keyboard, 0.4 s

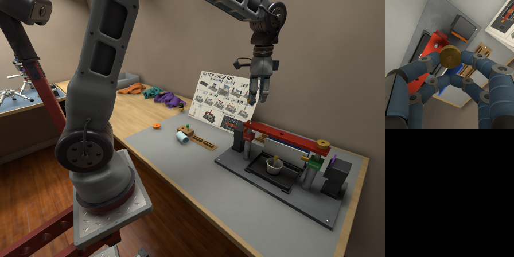R 220 252 603, 1 100 1, 20 -1 98, 25, tips 18 -20 146, 18 22 147, -18 6 141, -18 -6 141. Base. Camera 1291, -3 52 86, 100 6 0

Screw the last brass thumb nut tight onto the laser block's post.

> d12 f49 s20 q8 x15
